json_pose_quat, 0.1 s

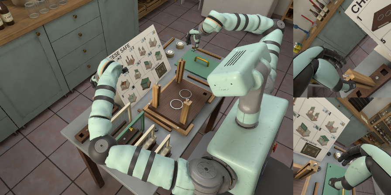R 461 -343 277, 0 1 -100, 91 -42 0, 41, tips 13 13 104, 20 66 105, 5 66 105. L 653 114 217, 0 2 -100, -100 0 0, 42, tips 12 -12 105, 20 -66 106, 5 -67 105. Base. Camera 94 503 917, 40 -52 -76, -79 -61 0
{"right": {"position": [0.461, -0.343, 0.277], "rotation": [0.003, -0.844, -0.537, -0.001], "gripper": 0.041, "thumb": [0.013, 0.013, 0.104], "index": [0.020, 0.066, 0.105], "middle": [0.005, 0.066, 0.105]}, "left": {"position": [0.653, 0.114, 0.217], "rotation": [0.006, -0.707, 0.707, 0.008], "gripper": 0.042, "thumb": [0.012, -0.012, 0.105], "index": [0.020, -0.066, 0.106], "middle": [0.005, -0.067, 0.105]}, "base": [0.000, 0.000, 0.000]}

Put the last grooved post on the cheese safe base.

{"right": {"position": [0.460, -0.344, 0.277], "thumb": [0.013, 0.012, 0.104]}, "left": {"position": [0.668, 0.133, 0.203], "rotation": [0.001, -0.707, 0.707, 0.001], "thumb": [0.013, -0.012, 0.105], "middle": [0.005, -0.066, 0.105]}}
